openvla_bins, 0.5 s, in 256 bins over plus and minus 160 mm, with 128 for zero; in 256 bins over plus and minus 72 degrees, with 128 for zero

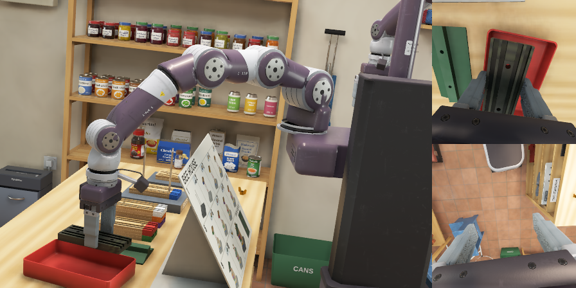R 476 -119 1768, -10 97 24, -99 -10 -2, 94. L -255 200 1264, -10 97 24, -32 20 -93, 57. Base. Camera 611, 10 -97 -24

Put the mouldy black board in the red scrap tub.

128 128 128 128 128 128 255 116 171 128 127 127 128 126 128 128 128
